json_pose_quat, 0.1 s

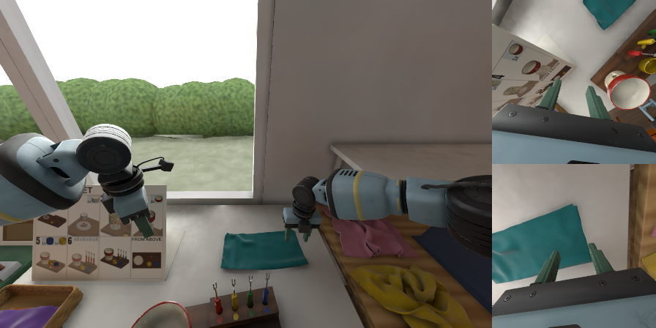R 583 -179 64, 0 2 -100, -1 -100 -2, 55. L 477 245 255, 9 2 -100, -83 -55 -8, 48. Base. Head 0 29. Camera 193 0 575, 88 0 -48, 0 -100 0
{"right": {"position": [0.583, -0.179, 0.064], "rotation": [0.009, -1.000, 0.005, -0.001], "gripper": 0.055}, "left": {"position": [0.477, 0.245, 0.255], "rotation": [0.028, -0.879, 0.474, -0.036], "gripper": 0.048}, "base": [0.000, 0.000, 0.000], "head": [0.001, 0.499]}

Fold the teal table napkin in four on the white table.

{"right": {"position": [0.584, -0.179, 0.060]}, "head": [0.003, 0.500]}
